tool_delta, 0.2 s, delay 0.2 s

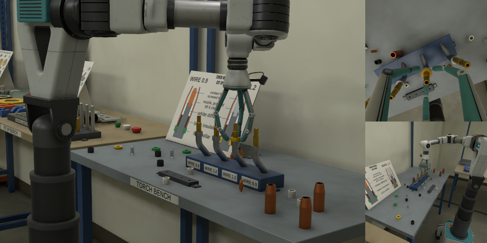R 162 346 1770, 0 100 0, -34 0 -94, 40, tips 0 -26 200, 23 13 199, -23 13 200. Base. Camera 482, 0 17 99, 100 -1 0

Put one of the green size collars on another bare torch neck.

R499498463500500500501t500499500i500500500m500501500
